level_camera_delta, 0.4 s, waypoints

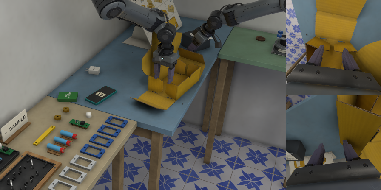R 270 809 1669, -41 87 28, -56 1 -83, 56. L 122 825 1413, 0 100 0, -83 0 56, 56. Base. Camera 913, 2 54 84, 100 -4 0

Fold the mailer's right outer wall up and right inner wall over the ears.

R471492456500500500501 L501505497500500500501 B500500500
